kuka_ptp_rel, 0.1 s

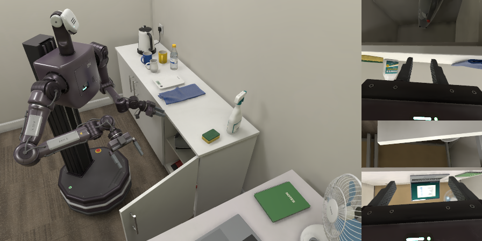R joints 13 60 -38 131 11 -86 72, 508 -292 876, 71 -40 -57, 50 87 0, 110. L joints -11 16 -37 115 71 -39 -5, 475 231 757, 76 40 -51, -46 89 0, 37. Torso joints 626. Camera 952 -1011 1802, -21 74 -64, 96 29 2

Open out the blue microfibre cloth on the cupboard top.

R: PTP_REL {A1 -0.08, A2 0.03, A3 0.07, A4 0.03, A5 0.04, A6 0.03, A7 -0.03}
L: PTP_REL {A1 0.27, A2 1.44, A3 3.21, A4 2.32, A5 -0.79, A6 -4.20, A7 -1.31}
L: GRIP(33.6)
